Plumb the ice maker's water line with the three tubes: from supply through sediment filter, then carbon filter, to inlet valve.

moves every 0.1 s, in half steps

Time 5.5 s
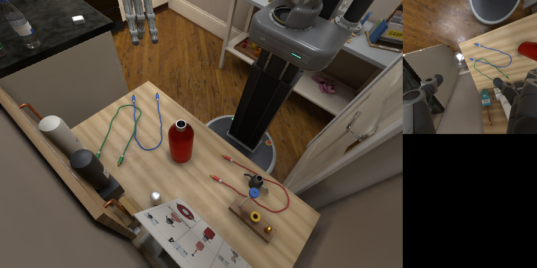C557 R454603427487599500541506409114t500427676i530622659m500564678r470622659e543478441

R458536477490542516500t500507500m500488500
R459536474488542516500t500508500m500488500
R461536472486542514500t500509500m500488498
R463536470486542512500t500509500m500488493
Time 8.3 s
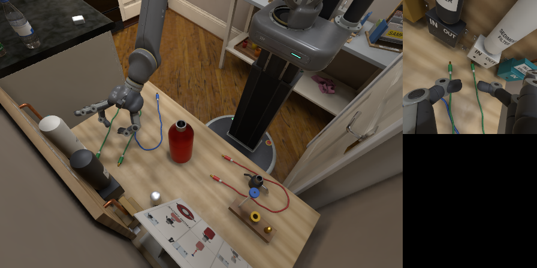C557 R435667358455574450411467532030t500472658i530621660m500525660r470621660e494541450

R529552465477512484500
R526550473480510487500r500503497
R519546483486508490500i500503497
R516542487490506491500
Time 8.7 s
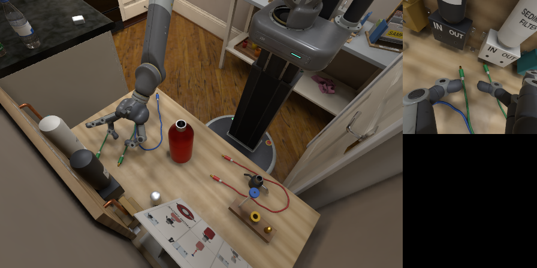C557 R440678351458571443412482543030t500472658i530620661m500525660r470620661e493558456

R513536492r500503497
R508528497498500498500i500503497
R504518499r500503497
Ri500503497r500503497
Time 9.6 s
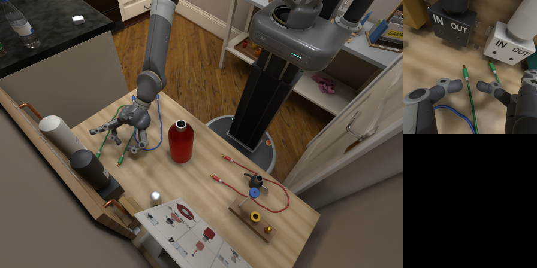C557 R441685348459569441411486544025t500474658i530619662m500523660r470620661e493567456

R479524459496494503500t500505500m500495500
R487538472m500495500
R496540488t500503500m500495500
R500532498t500503500m500495500
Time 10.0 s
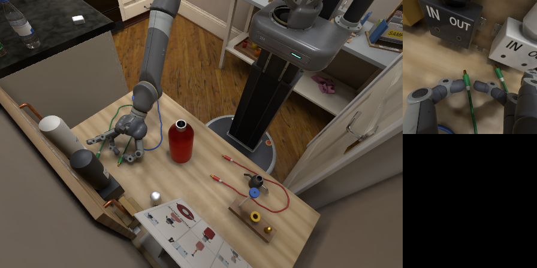C557 R438692342460568439410485542015t500478658i530619662m500517660r470622660e492576451

R500522500500500500500t500504500m500495500
R500512502t500504500m500495500
R502506500t500504500m500495500
R500502500t500505500m500495500
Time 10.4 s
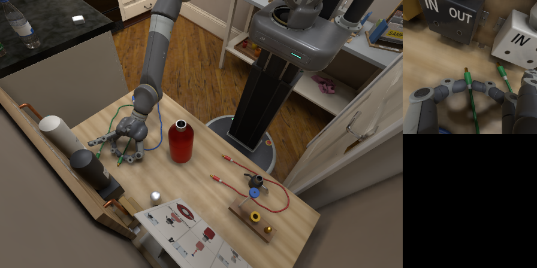C557 R438695342460568439410485542008t500481659i530619662m500513661r470622660e493579451

Rt500504497i500505496m500492495r500502498
Rt500511492i500502498m500480486r500499501
Rt500518487i500498502m500470476r500495504
Rt500520486i500493505m500469475r500492506
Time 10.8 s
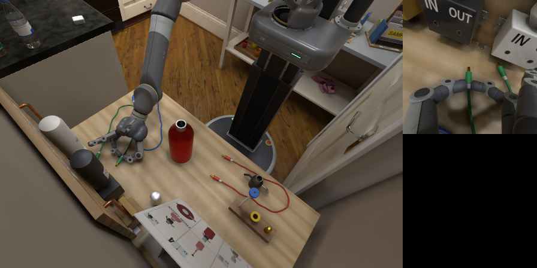C557 R438695342460568439410485542007t500482659i530618663m500512660r470619662e493579451

Rt500522485i500493505m500467475r500491507
Ri500493505r500492506
Rt500523485i500492505r500492506
Ri500492505m500467475
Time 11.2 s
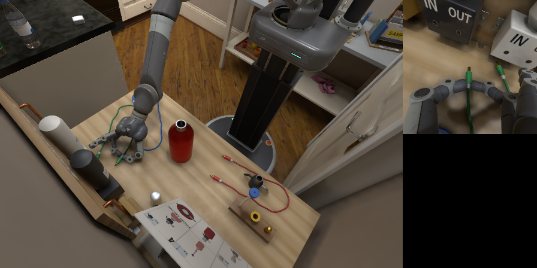C557 R438695343460568439411484542006t500482659i530608670m500512661r470615666e493579451

hold
Rt500523484i500494504m500466474
hold
R504482499
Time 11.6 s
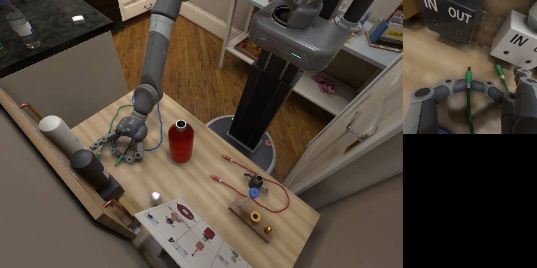C557 R438694343459569439411484542006t500482660i530602674m500512661r470613667e493579451

R509452503t500524483i500500499r500494504
R523436516497506496500
R550438532495516497500i500500499
R559458517495526493500i500496502r500498501
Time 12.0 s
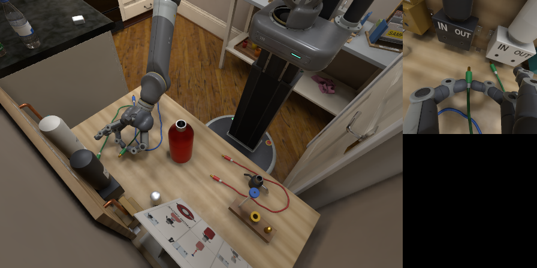C557 R444683347457568441413487547006t500482660i530601673m500512661r470608670e494568457

R554478481492534487500i500494503r500497502e500504498
R527492443493532483500e487514460
R495496422495522485500i500496501r500497502
R478500427496512490500r500499500
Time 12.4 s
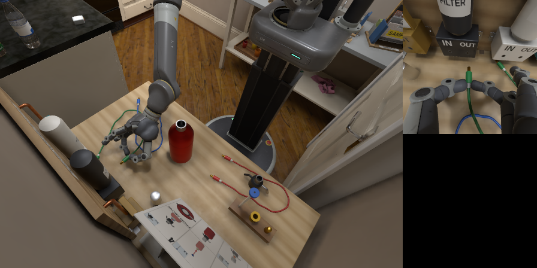C557 R449680335452571447425499566006t500482660i530595676m500512661r470604673e492569450

R475510447497504496500
R481512473m500465473r500499500
R492506491r500496502
hold
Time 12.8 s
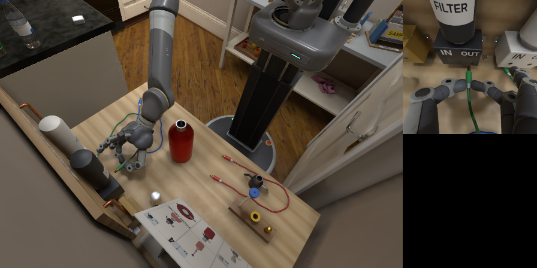C557 R446682330453571447426500567006t500482660i530594676m500512662r470602673e490571442

R500498500r500495502
hold
Rr500497501
Rr500497501
hold
Ri500509496r500498501
Ri500518490
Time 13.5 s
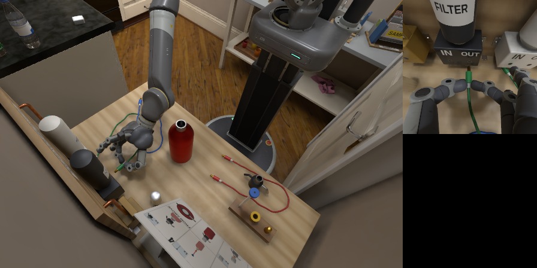C557 R445681330453571447426500567006t500482660i530596675m500512662r470595676e490571442

Ri500519489
Ri500519487
Ri500514490
Ri500510492
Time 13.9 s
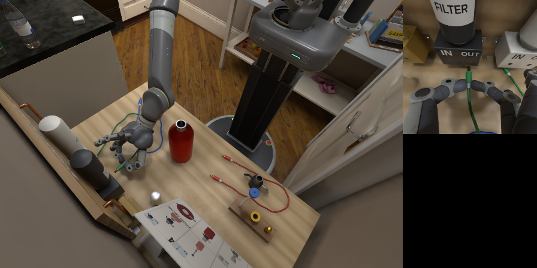C557 R445681330453571447426500567006t500482660i530619661m500512662r470595676e490571442

Ri500507494
hold
hold
hold
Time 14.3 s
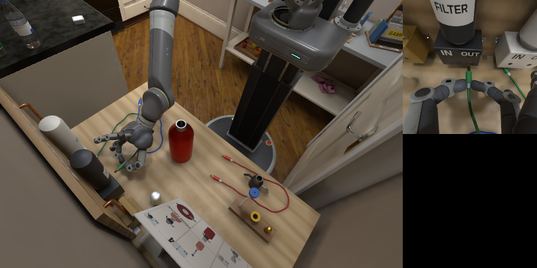C557 R445681330453571447426500567006t500482660i530626656m500512662r470595676e490571442

R493500495
R486500488502502498500
R486498486
R490498487500500500500
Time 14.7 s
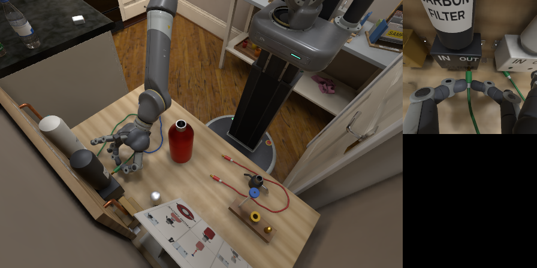C557 R443681328453571448426500567006t500482660i530626655m500512662r470595676e489569439

R495500493
R495500495
hold
hold
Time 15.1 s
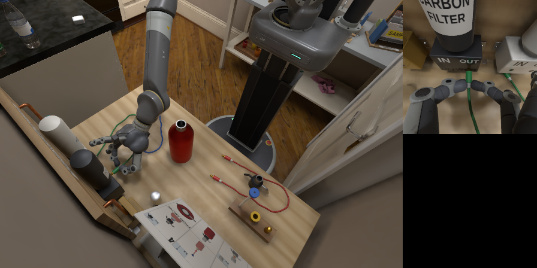C557 R442681327453571448426500567006t500483660i530626655m500512662r470595676e489569438

R498500498
hold
hold
hold
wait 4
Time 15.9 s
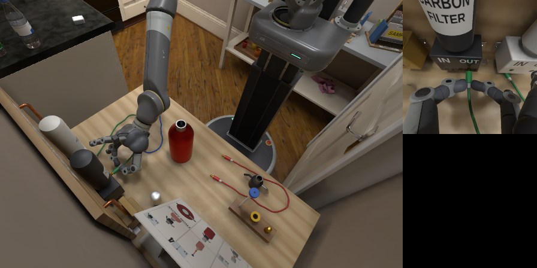C557 R442682327453571448426500567006t500483660i530626655m500512662r470595676e489569438

R495500495
R490498491
R490498489
R490500489
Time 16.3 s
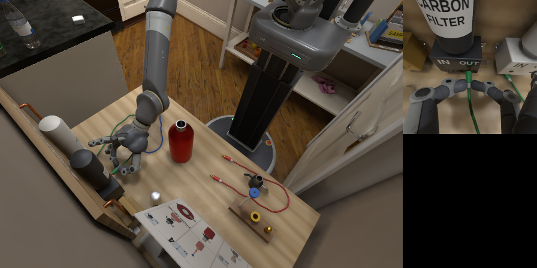C557 R441681326453571448426501567006t500483660i530626655m500512662r470595676e489569436

R493500493
hold
hold
hold
R495500497t500513492m500480488
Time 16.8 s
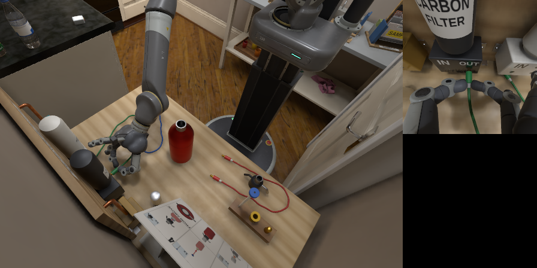C557 R441681326453571448426501567006t500483659i530626655m500512662r470595676e489569436

Rt500500499m500499500
R498500498t500498500m500501500
R500500500t500497500m500503500
R505506503500504500500t500496500m500505500
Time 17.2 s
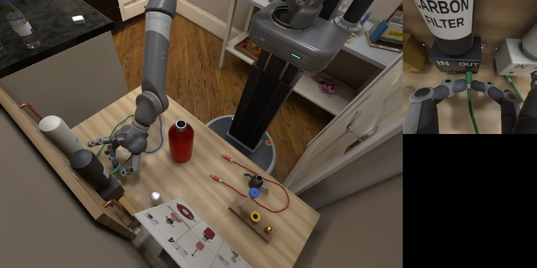C557 R441681325453571448426500567008t500481659i530626655m500513662r470595676e489569436

R507510507500508500500m500506500r500509496
R508510509500510500500t500500499i500499501m500504498r500518490
R505510507500508500500m500501498r500519489e504524512
R505506503t500502499r500516489e504518510
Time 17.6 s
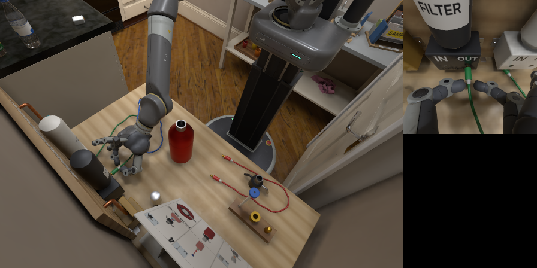C557 R442683327450571451430500571015t500479659i530625656m500518661r470607670e489573438

R502502502500502502500r500513490e500502498
Rr500510492e500502498
R500500500500500500500t500501500m500499500
Rr500503497
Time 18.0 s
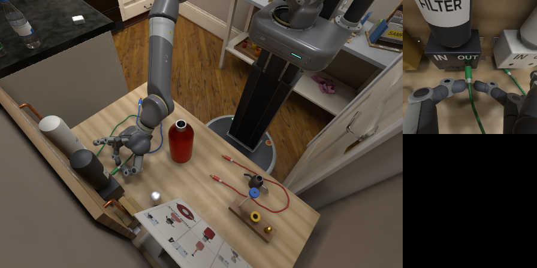C557 R443684327449571451431500572013t500481658i530625656m500517660r470623658e490574438

Rr500501499
Rt500504500m500496500
R498500500t500505500m500495500
R496498503m500495500
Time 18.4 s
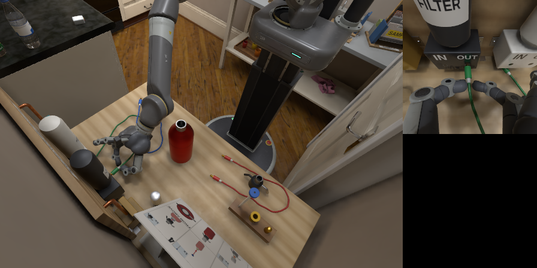C557 R442684327449571451431500572007t500483658i530625656m500514660r470625657e490574438

R496498503t500501500m500494500
R494500501t500499500m500494500
R494500499t500499499m500494499
R493498495m500494499
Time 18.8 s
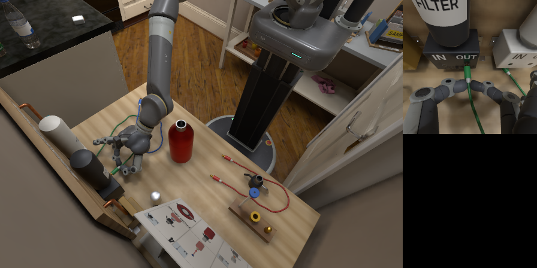C557 R442684328449571451431500572004t500482659i530625656m500509661r470625657e490574438

R492496487t500501499m500498499
R489494482t500509496i500497503m500487492r500497503
R486494478t500516491i500494505m500476483r500493506
R482494477t500521487i500493506m500469476r500493506
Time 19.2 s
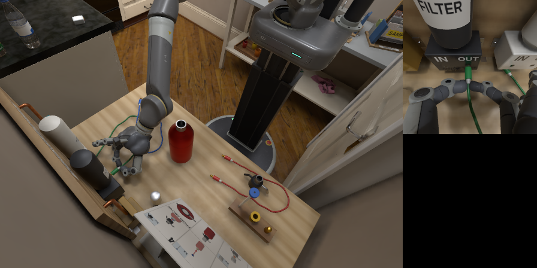C557 R442684326450571451431500572002t500483656i530622659m500508659r470622659e489573436

R478494477i500492506r500492506
R476494476i500492506r500492506
R474492476i500492506r500492506
R472492476t500519490i500492505m500469478r500492505
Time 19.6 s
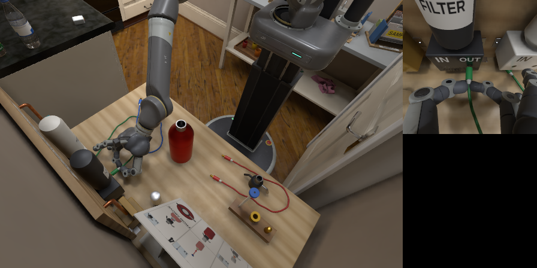C557 R443684326450571451431501572001t500484655i530613666m500508658r470612667e489573435

Ri500492505r500492505
Ri500492505r500492505
Ri500492505r500492505
Ri500492504r500494503
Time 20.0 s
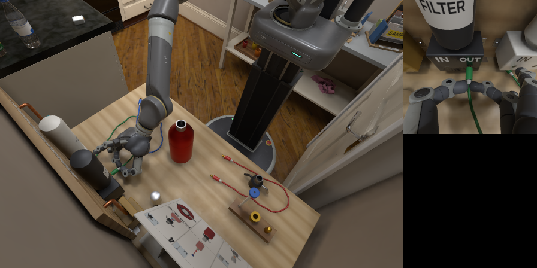C557 R443684326450571451430501572001t500484655i530603672m500508658r470603673e489573435

Ri500492504
R472490476
R470488477i500496502r500497501
R470486479
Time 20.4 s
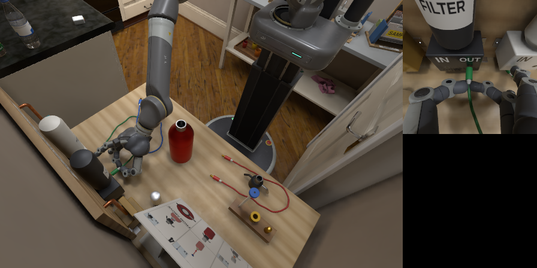C557 R443684326450571451430501572000t500484655i530596676m500508658r470598675e489573435

R468486479r500496502
hold
hold
R475486484t500517491i500502499m500473481r500502499
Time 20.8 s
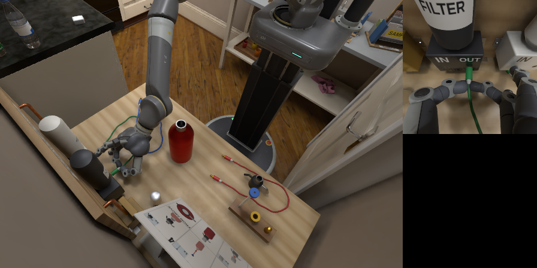C557 R442684326450571451430501572000t500484655i530595676m500508658r470595677e489573435

R482486491t500509496i500514493m500486491r500514492
R487486496t500499501i500523486m500504499r500517491
R494488501t500495502i500522486m500511501r500525483
R496492503t500495503i500516489m500511502r500517488
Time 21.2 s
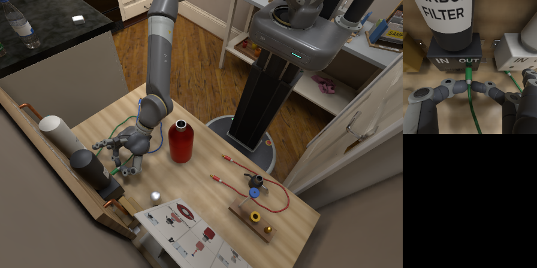C557 R442683326449571451431500572006t500483656i530615665m500512658r470612667e489572437

R502504502t500494503i500510492m500509502r500512490
R506508499m500503501
R508508499t500496502
Rt500499500i500503497m500499500
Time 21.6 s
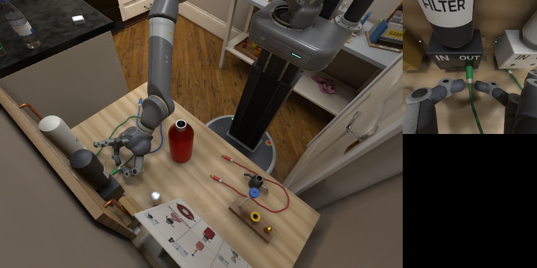C557 R443684327449571451431500572018t500478658i530623659m500520660r470624657e489573437

Rt500501499
R500500500
hold
Rt500501500
R498502502
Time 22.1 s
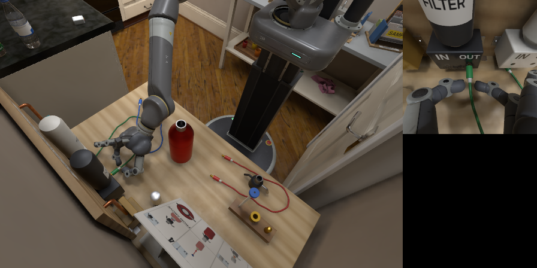C557 R443684327449571451431500572017t500479658i530623659m500519660r470624657e489574437

R495506505
hold
hold
hold
Rt500505500i500502498m500495500
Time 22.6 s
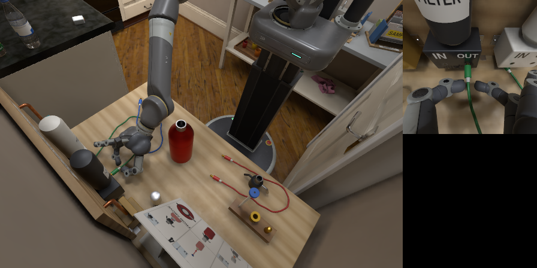C557 R443685327449571451431500572017t500479658i530623659m500519660r470624657e490574437

hold
Rm500495500
Rt500504500m500495500
Rm500495500
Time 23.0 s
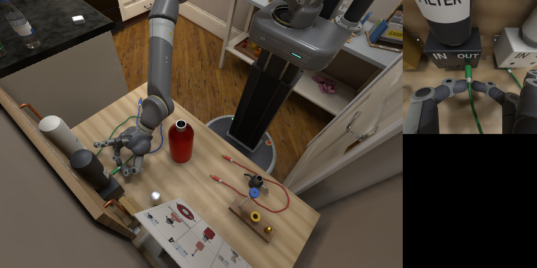C557 R443685327449571451431500572005t500484658i530622660m500512660r470624657e490574437

Rt500504500m500495500
Rt500504500m500495500
Rt500500499m500494500
Rt500503497m500493496r500499501
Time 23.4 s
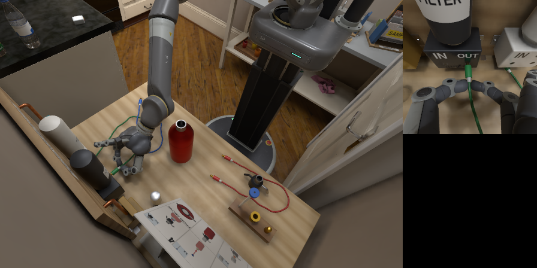C557 R443685327449571451431500572003t500484659i530622660m500510661r470624657e490574437

Rt500512493i500499500m500482488r500495504
Rt500519488i500496503m500473480r500493506
Rt500516491i500492506m500477484r500492506
Rt500512493i500492506m500481488r500492506
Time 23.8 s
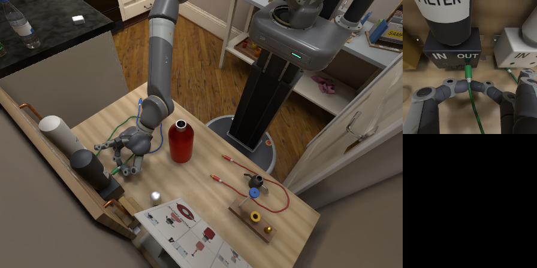C557 R443685327449571451431500572001t500486658i530613666m500510660r470618662e490574437

Rt500510494i500495504m500484490r500492506
Rt500511494m500483490r500492505
Rm500482489r500492505
R498500498t500512493r500492505
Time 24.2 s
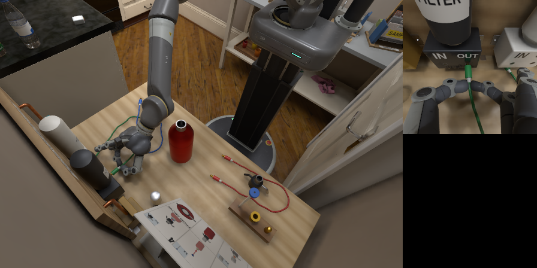C557 R443685327449571451431500572001t500486658i530608670m500510660r470607669e490574437

R495498497m500481488r500492505
R495496493t500513492m500479486r500492504
R490494487t500515491i500499500m500476484r500491504e498498490
R487492482t500517490m500473482e498496486
